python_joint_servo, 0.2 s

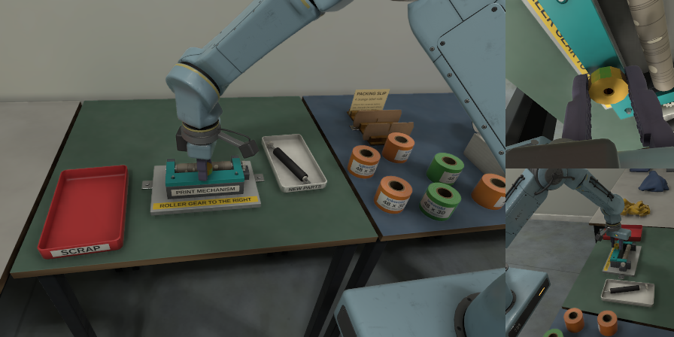R joints -38 45 14 93 -29 52 -28, 438 411 79, 0 -1 -100, 96 -28 0, 28. Torso joints 504. Camera -63 432 510, 75 -18 -64, -18 -98 7
arm.servo_j([-0.667, 0.784, 0.252, 1.619, -0.503, 0.908, -0.489])
arm.gripper.move(0.028)
torso.move(0.504)

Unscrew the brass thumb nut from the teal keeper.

arm.servo_j([-0.578, 0.793, 0.375, 1.638, -0.628, 0.927, -0.921])
arm.gripper.move(0.018)
